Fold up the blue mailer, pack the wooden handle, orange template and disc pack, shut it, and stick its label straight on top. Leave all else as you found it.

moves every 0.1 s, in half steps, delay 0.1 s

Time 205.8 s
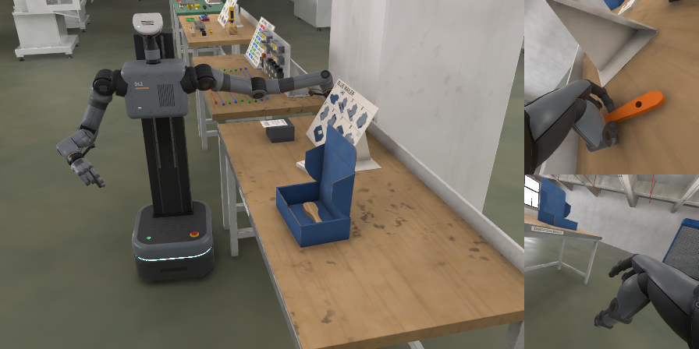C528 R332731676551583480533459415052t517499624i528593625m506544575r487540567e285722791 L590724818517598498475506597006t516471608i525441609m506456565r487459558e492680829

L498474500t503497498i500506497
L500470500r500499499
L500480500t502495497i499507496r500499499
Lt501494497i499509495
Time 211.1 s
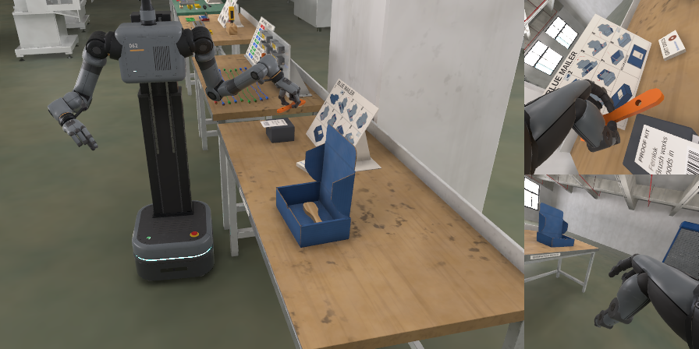C528 R332689676551583480533459415052t517499624i528593625m506544575r487540567e285679791 L531686771513598512410506543007t517471608i525441610m506455563r486457556e442681827

L463512449500468502500e528498487
L465510451500468500500e519510462
L465510451500466500500
L467508453500466502500
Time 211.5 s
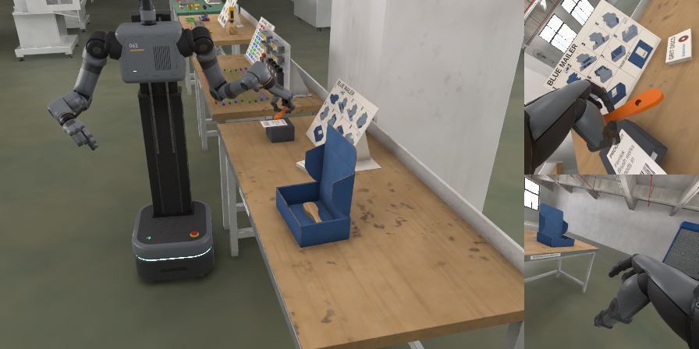C528 R332689676551583480533459415052t517499624i528593625m506544575r487540567e285679791 L522688760509598515402507519007t517471608i525441610m506455563r486457556e447681824

L469508453500468502500
L471508453500468502500
L471508453500468502500
L469508453502466500500
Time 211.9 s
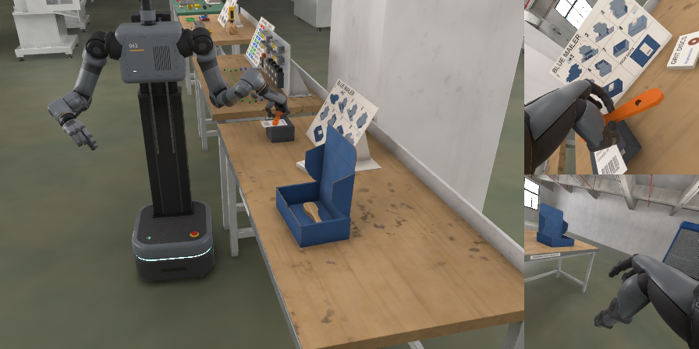C528 R332689676551583480533459415052t517499624i528593625m506544575r487540567e285679791 L515690750505599516400506494007t517471608i525441610m506455563r486457556e447685809

L471508455502466500500
L473506455500466500500e466506413
L471506455500468500500e438504397
L469508453500468500500e432494396
